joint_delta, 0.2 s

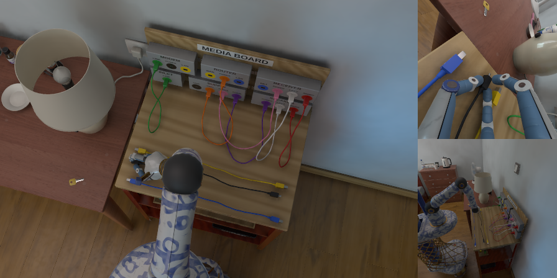R joints 3 51 4 120 -81 -46 71, 488 190 799, 23 75 -63, 92 4 39, 20, tips 0 -17 146, 16 9 147, -16 9 146. Torso joints 523. Base. Camera 92 -105 2248, 33 4 -94, 12 -99 0

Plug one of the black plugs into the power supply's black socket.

R500502500500503500497494t500502500i497499499m503499500 B500500500
